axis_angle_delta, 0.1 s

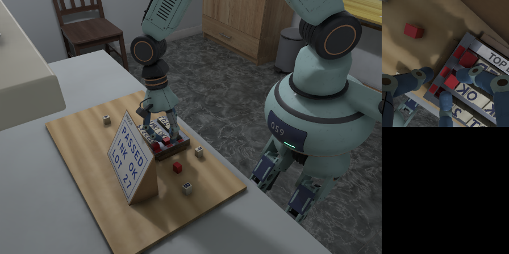R 395 -147 867, 0 26 -97, 1 -97 -26, 32, tips 0 -25 146, 20 13 145, -20 12 146. Base. Camera 723 435 1429, -45 -64 -62, -82 58 0

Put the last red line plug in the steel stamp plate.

position: 0.1 0.4 0.9; rotation: -0.12 -0.28 0.95 5.0; gripper: 3.4; thumb: 0.0 0.0 0.0; index: 0.2 0.0 0.1; middle: -0.2 0.1 0.0
base: 0.0 0.0 0.0
